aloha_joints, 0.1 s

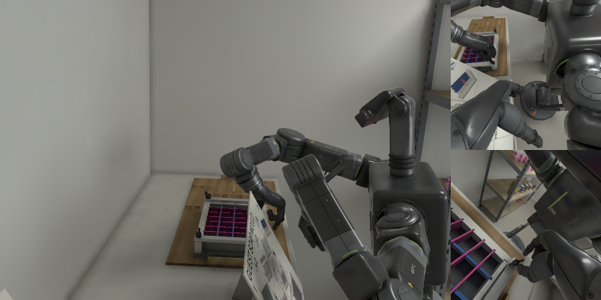R joints 111 1 -93 76 135 -113 -123, 377 21 117, 0 0 -100, -92 -40 0, 10, tips 15 29 125, 15 65 125, 7 44 74, -10 40 66, -21 39 59. L joints 77 83 -31 131 147 -102 11, 177 263 200, -58 5 -81, -34 89 30, 96, tips 15 12 123, 21 -106 124, 4 -106 125, -13 -107 122, -28 -104 102. Torso joints 211. Base. Camera 201 1240 659, 24 -94 -25, -97 -26 4
[1.343, 1.455, -0.540, 2.284, 2.563, -1.775, 0.188, 1.00, 0.015, 0.012, 0.123, 0.021, -0.106, 0.124, 0.004, -0.106, 0.125, -0.013, -0.107, 0.122, -0.028, -0.104, 0.102, 1.937, 0.025, -1.624, 1.322, 2.350, -1.974, -2.151, 0.11, 0.015, 0.029, 0.125, 0.015, 0.065, 0.125, 0.007, 0.044, 0.074, -0.010, 0.040, 0.066, -0.021, 0.039, 0.059, 0.211, 0.000, 0.000, 0.000]

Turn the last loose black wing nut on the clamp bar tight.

[1.346, 1.449, -0.540, 2.283, 2.562, -1.775, 0.195, 1.00, 0.015, 0.012, 0.123, 0.021, -0.106, 0.124, 0.004, -0.106, 0.125, -0.013, -0.107, 0.122, -0.028, -0.104, 0.102, 1.981, -0.027, -1.694, 1.333, 2.304, -2.010, -2.393, 0.10, 0.016, 0.029, 0.125, 0.015, 0.064, 0.125, 0.006, 0.044, 0.074, -0.010, 0.040, 0.065, -0.021, 0.039, 0.059, 0.211, 0.000, 0.000, 0.000]
